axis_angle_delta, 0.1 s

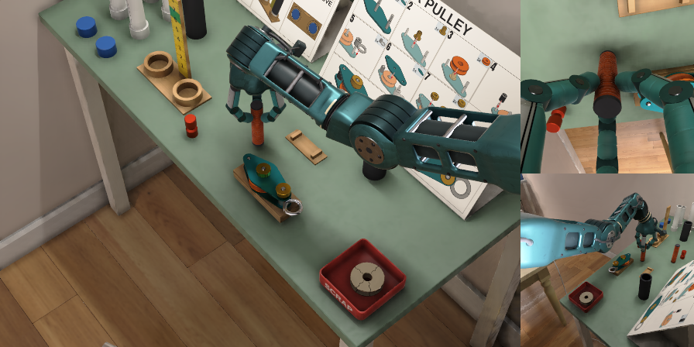R 687 4 92, 0 0 -100, -70 71 0, 18, tips 0 -17 152, 15 9 152, -15 9 152. Base. Camera -105 724 1316, 45 -41 -80, -70 -71 -3

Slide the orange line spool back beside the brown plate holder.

position: -0.9 -0.1 0.3; gripper: 0.3; thumb: 0.0 1.2 -0.5; index: -1.6 -0.9 -0.8; middle: 1.5 -0.9 -0.8
base: 0.0 0.0 0.0
